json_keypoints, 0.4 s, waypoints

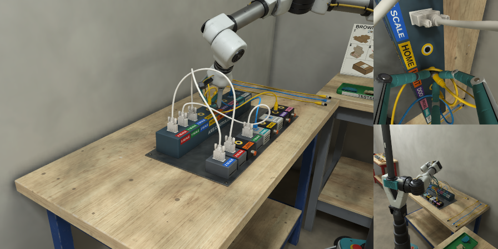R 689 -89 107, 24 -57 -79, 32 -72 61, 18, tips 0 -19 199, 12 7 202, -11 7 202. Base. Camera 571 1048 532, 16 -90 -41, -98 -18 0
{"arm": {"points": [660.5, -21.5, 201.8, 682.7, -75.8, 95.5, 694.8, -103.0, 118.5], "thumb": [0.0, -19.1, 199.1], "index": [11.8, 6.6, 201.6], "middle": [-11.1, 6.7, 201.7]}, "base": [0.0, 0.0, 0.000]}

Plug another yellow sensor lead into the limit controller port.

{"arm": {"points": [661.5, -23.7, 199.6, 684.2, -78.8, 94.8, 691.9, -96.2, 108.2], "thumb": [0.0, -19.3, 199.2], "index": [1.8, 5.7, 199.2], "middle": [-2.4, 5.7, 199.1]}}
